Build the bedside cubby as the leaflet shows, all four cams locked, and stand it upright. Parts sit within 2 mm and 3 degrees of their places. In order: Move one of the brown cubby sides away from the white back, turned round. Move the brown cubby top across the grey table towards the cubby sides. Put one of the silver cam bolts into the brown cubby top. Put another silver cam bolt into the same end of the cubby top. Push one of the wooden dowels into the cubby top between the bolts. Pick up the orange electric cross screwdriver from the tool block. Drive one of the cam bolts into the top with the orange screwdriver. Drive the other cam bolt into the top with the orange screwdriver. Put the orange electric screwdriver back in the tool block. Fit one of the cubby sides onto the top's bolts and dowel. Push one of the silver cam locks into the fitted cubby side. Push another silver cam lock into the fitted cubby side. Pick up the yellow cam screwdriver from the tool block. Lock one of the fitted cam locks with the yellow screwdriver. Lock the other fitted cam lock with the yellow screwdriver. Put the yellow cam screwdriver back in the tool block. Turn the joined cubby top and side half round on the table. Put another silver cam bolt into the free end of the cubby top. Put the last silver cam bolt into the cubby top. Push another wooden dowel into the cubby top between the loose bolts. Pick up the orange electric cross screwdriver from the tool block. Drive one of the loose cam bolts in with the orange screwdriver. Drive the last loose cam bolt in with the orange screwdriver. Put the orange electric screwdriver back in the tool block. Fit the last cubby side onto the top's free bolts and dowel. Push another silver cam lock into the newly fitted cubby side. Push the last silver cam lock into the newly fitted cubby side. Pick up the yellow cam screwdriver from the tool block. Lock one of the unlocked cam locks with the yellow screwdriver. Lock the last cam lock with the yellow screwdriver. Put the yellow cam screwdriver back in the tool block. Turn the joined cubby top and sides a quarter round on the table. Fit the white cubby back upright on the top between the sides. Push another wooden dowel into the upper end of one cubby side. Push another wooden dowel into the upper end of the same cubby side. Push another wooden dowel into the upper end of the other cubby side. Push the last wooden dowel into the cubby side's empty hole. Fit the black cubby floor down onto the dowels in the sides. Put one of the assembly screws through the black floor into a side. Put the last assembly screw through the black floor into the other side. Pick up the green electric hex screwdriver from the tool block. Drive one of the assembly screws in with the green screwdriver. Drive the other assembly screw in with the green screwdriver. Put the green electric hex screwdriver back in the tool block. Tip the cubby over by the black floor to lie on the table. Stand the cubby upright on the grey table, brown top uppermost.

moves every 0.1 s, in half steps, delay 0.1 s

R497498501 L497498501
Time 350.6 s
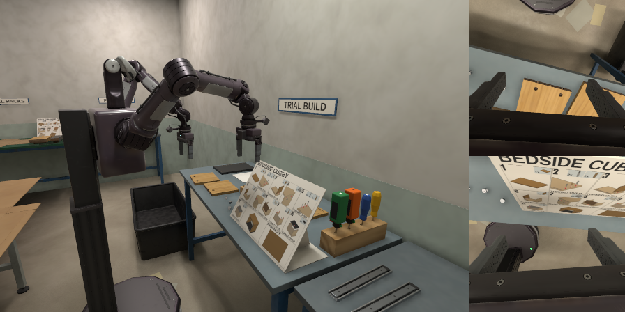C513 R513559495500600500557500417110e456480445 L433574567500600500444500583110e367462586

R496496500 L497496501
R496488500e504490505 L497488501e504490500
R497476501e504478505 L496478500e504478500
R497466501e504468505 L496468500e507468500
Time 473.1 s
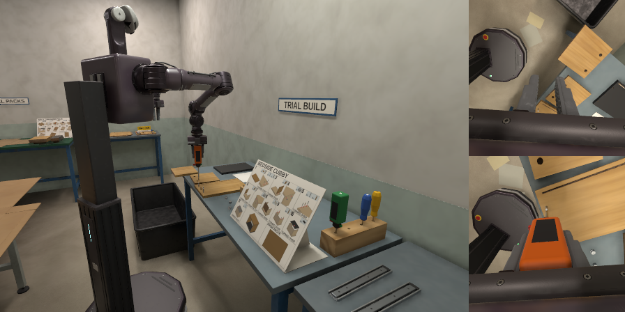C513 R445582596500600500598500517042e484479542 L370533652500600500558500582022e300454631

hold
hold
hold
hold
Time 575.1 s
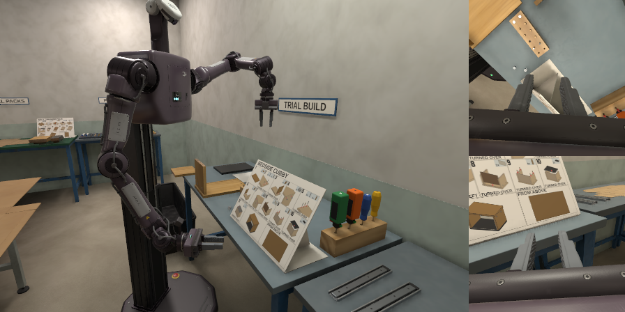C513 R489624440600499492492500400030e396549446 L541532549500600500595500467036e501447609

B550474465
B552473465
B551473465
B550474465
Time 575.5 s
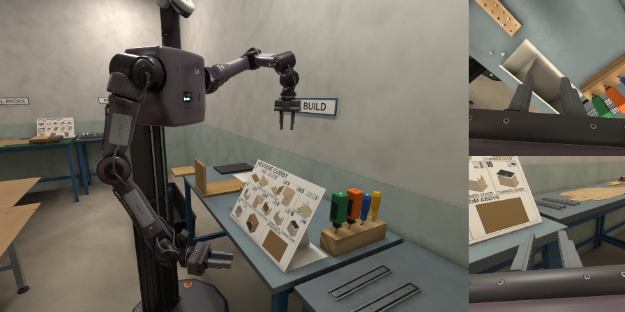C513 R497623414598499482482500402030e405549429 L561532517500600500591500458036e527447581

B548475466
B545476468
B541479471
B536482475
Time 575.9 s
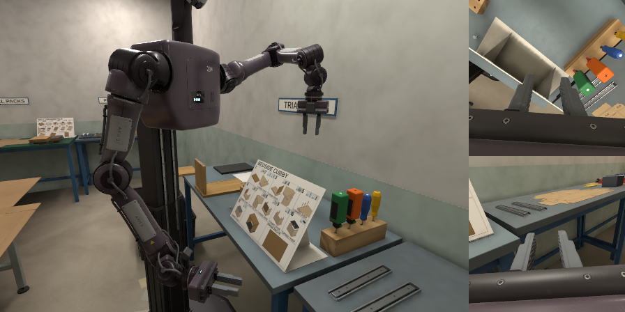C513 R502624387596499471471500404030e412549413 L576532483500600500586500448036e549447551

B530485479
B524488484
B517492489
B510495493
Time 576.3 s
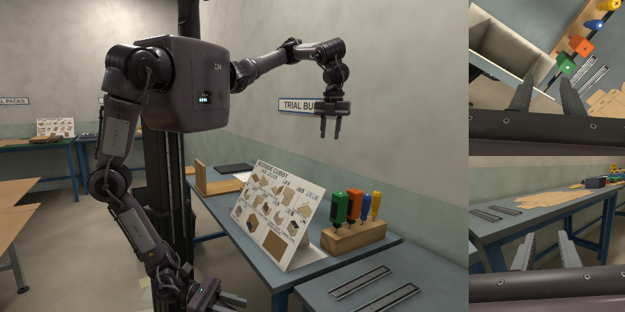C513 R504624370594499465465500406030e415549402 L584532461500600500582500443036e561447531

hold
hold
hold
hold
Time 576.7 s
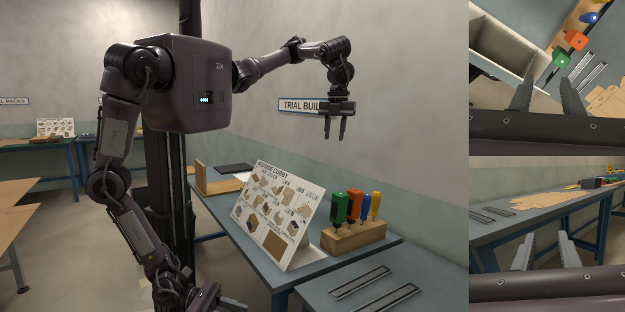C513 R504624368593499464464500407030e416549400 L585532457500600500581500442036e564448527

hold
hold
hold
hold
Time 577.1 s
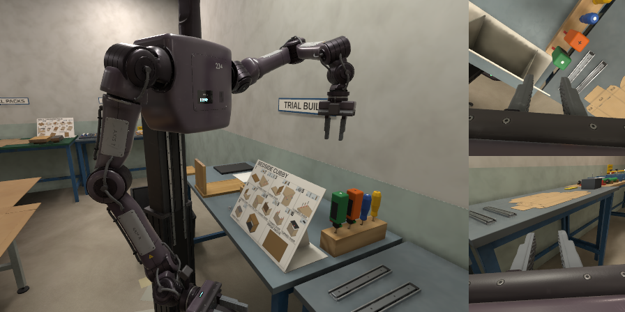C513 R504624368593499464464500407030e416549400 L585532458500600500581500442036e564447526

hold
L514514505500504500520
L533534507500510500500
L553552510500516500500
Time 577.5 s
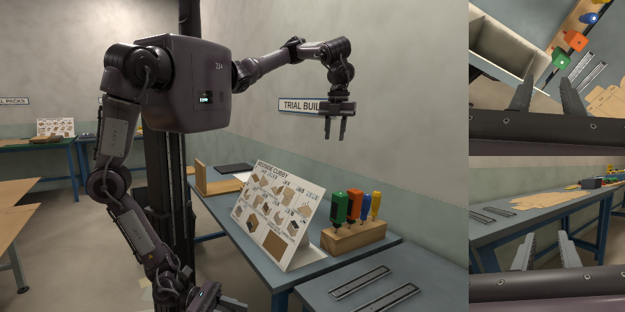C513 R504623368593499464464500407030e416549400 L587533458500600500581500441036e564448526

L569564510500522500500
L575572513499524498500
L574572514499522498500e523546475
L572570515499522498500e525556470
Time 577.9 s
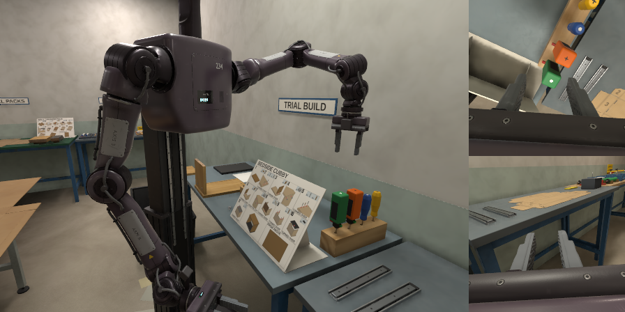C513 R504624368593499464464500407030e416549400 L601547460499600500571501429056e568453522

L572570515499522498500e523556467
L575570513499524498500e521556459
L575572513500524497500e519560450
L574570511500522497500e516560442
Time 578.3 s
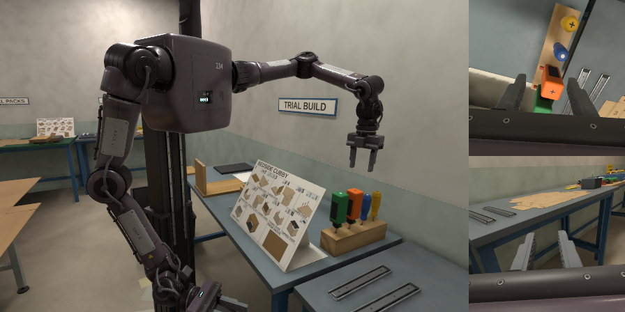C513 R504624368593499464464500407030e416549400 L618563463499600500557500418056e573465515

L570568512499522498500e509558433
L557554509499518498500e506556435
R497498500 L540538507499512498500e499548446
L518518504499506498500e500530467
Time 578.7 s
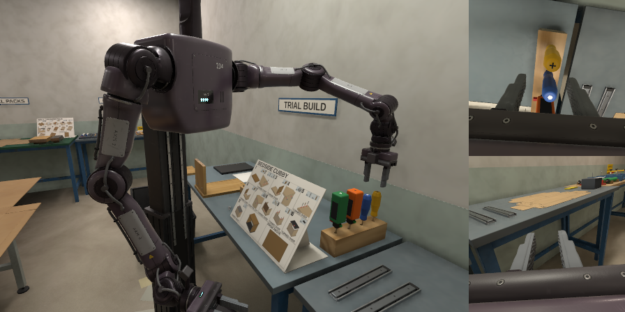C513 R504624368593499464464500407030e416549400 L634578466499600500544500410056e575477502

hold
hold
hold
hold
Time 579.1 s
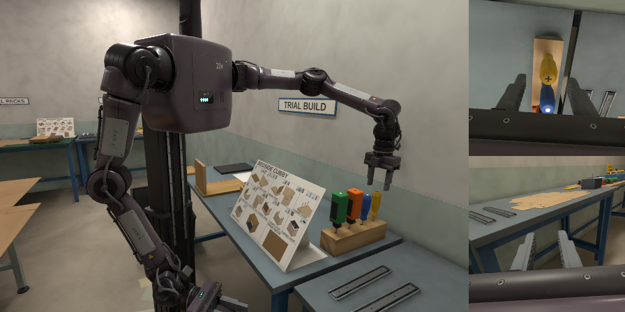C513 R504623368593499464464500407030e416549400 L637581467500600500541500409056e575481499

hold
L496498498
L495496496
hold
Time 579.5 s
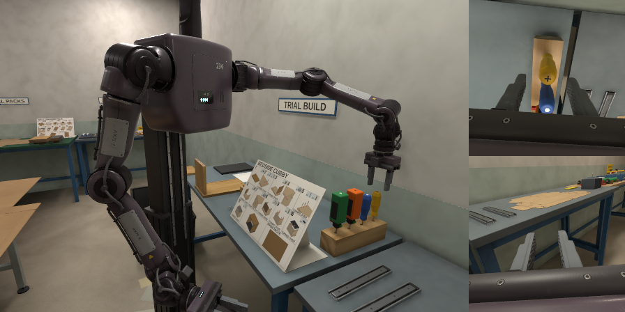C513 R504623368593499464464500407030e416549400 L637581466500600500541500409056e575481499

hold
hold
L496510501502500499500
L496522498503500498500
L496536498
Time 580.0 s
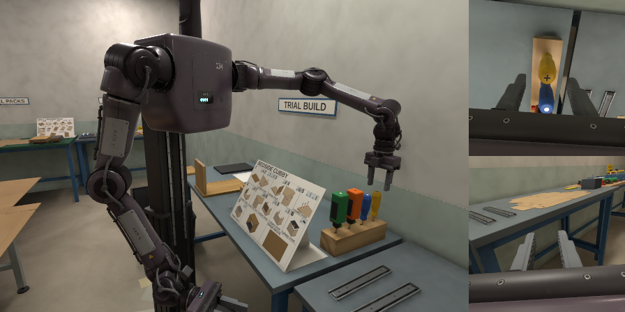C513 R504623368593499464464500407030e416549400 L637581466500600500541500409056e575481498

L496544498500502497500
L496550501
L497548500
L496548501
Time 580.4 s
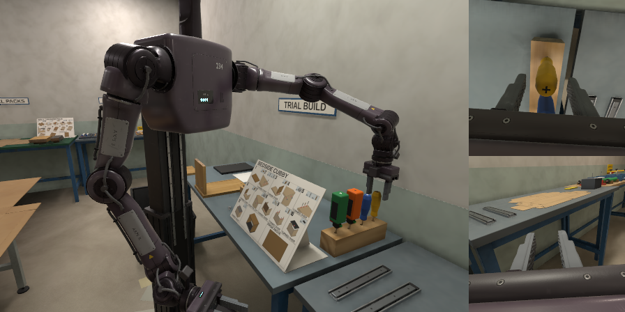C513 R504623368593499464464500407030e416549400 L636591466502600501541500409056e574487494

L496546501
L498538501
L497526500
L496512501
